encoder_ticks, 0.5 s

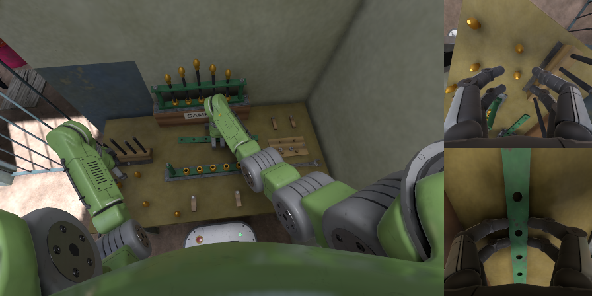R joints -19 23 12 46 150 97 -6, 542 -39 -2, 0 0 -100, -100 8 0, 26, tips 18 -20 131, 18 22 131, -18 22 131, -18 -20 131. L joints 27 -28 58 76 130 135 -49, 384 353 128, 0 0 -100, 88 47 0, 46, tips 18 31 147, 18 -31 147, -18 -30 147, -18 30 147. Torso joints 799. Base. Camera 92 -6 844, 43 -5 -90, -11 -99 0
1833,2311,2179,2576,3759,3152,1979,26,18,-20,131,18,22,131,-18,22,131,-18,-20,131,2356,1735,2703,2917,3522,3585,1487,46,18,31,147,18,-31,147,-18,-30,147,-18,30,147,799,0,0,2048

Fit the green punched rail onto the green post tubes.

1832,2280,2215,2611,3734,3206,1957,9,18,-11,124,18,1,119,-18,1,119,-18,0,118,2357,1731,2704,2920,3522,3586,1485,45,18,31,147,18,-31,147,-18,-30,147,-18,30,147,799,0,0,2048
